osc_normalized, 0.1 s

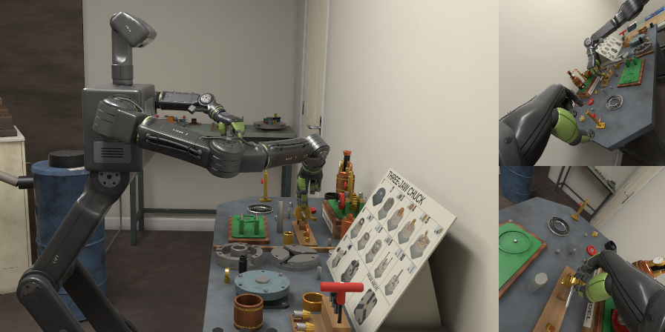R 584 -45 85, 0 0 -100, 3 100 0, 8, tips 15 35 125, 24 57 126, 6 59 125, -10 41 57, -21 40 52. L 366 334 205, 27 -31 -91, -61 68 -41, 35, tips 15 -13 125, 15 -81 126, 6 -43 74, -10 -40 66, -21 -39 60. Base. Camera 358 -1664 546, 3 98 -21, 100 -3 3

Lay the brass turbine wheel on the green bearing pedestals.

[-0.002, 0.000, 0.130, -0.003, 0.003, -0.013, 1.00, 0.007, 0.002, -0.004, 0.000, 0.000, 0.000, 0.000, 0.000, 0.000, 0.000, 0.000, 0.000, 0.000, 0.000, 0.000, 0.000, 0.000, 0.000, 0.000, 0.000, 0.000, 0.29, 0.000, 0.000, 0.000, 0.000, 0.000, 0.000, 0.000, 0.000, 0.000, 0.000, 0.000, 0.000, 0.000, 0.000, 0.000, 0.000, 0.000, 0.000]
